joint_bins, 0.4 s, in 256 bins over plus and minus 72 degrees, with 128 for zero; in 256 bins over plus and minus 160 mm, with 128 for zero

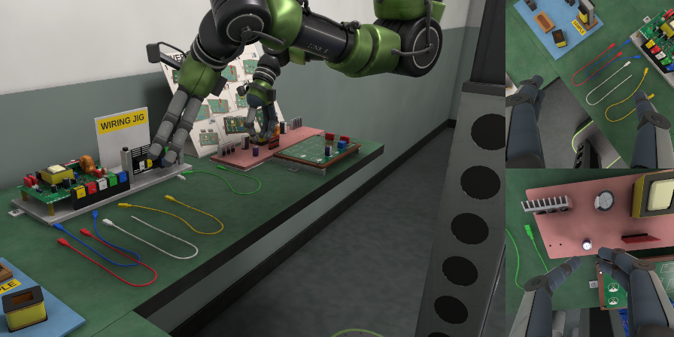R joints -23 3 87 37 -75 109, 447 6 76, -1 -1 -100, -2 -100 1, 25, tips 0 -21 145, 12 20 146, -12 20 147. L joints 70 -21 128 45 -95 64, 283 489 213, 30 40 -87, 73 -68 -6, 126, tips 0 75 145, 12 -74 147, -12 -74 147. Torso joints 837. Base. Camera -206 908 418, 56 -74 -37, -80 -60 1

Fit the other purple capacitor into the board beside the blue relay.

128 130 122 129 130 125 49 128 128 128 128 128 128 128 128 128 128 128 128 128 128 128 255 128 128 128 128 128 128 128 128 128 128 128 128 128
